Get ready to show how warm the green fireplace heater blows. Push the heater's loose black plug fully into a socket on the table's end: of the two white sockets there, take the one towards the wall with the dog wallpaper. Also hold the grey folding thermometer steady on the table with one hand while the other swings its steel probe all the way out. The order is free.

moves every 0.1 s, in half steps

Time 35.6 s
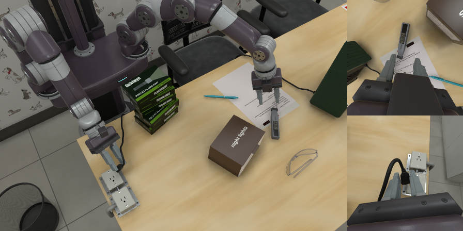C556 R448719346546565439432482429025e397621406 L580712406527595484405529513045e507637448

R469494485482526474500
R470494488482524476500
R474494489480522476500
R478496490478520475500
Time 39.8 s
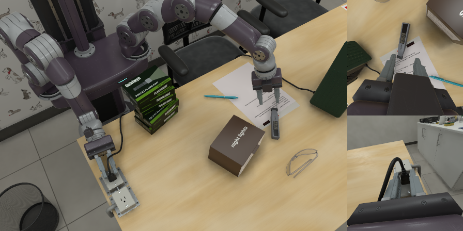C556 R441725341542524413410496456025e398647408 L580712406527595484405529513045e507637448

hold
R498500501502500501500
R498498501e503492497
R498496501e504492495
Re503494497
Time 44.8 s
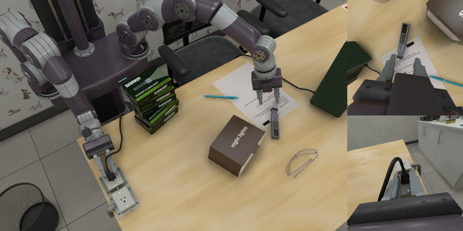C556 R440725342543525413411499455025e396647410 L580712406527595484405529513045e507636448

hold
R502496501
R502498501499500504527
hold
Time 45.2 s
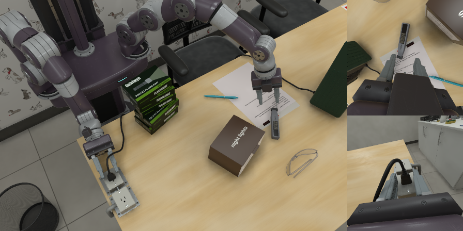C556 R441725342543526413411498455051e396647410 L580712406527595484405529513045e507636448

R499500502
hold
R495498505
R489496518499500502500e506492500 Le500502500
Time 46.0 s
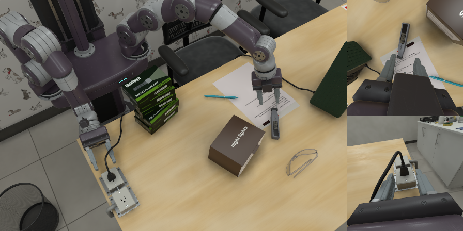C556 R436724349542526413411493455052e397642411 L580712406527595484405529513045e507637448

R454468545499500510500e492452514 Le499502502
R456450531508500510500e474426520 Le500504500
R462438517518500511500e451408526 Le500506500
R471440507518500511500e442412530
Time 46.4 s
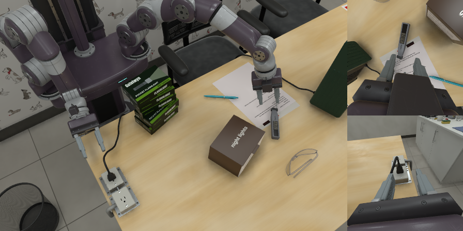C556 R427713356540537416412489454052e391628416 L580712406527595484405529513045e507637448

R478454504514502508500e453436528
R487474501509502505500e473464515 Le502494499
R494490500e490486506
R498498499500500500500e501498498
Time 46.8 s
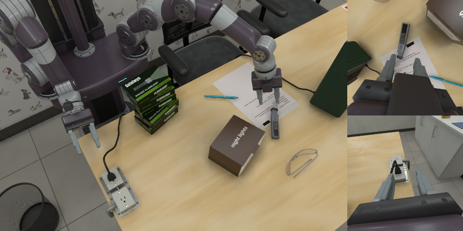C556 R425709357538542418412489454052e385619420 L580712406527595484405529513045e507637448

Re502500499
hold
R498498501
hold
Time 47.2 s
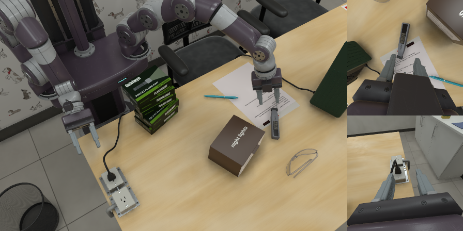C556 R425709357538542418412489454052e385619420 L580712406527595484405529513045e507637448

hold
hold
hold
hold
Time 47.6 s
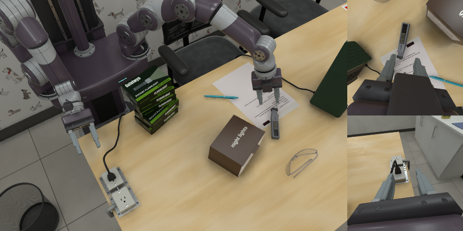C556 R425709357538542418412489454052e385619420 L580712406527595484405529513045e507637448

hold
hold
hold
hold
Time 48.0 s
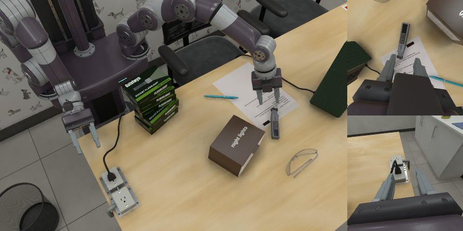C556 R425709357538542418412489454052e385619420 L580712406527595484405529513045e507637448

hold
hold
hold
hold
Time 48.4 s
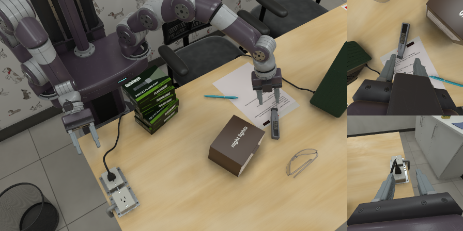C556 R425709357538542418412489454052e385619420 L580712406527595484405529513045e507637448

done
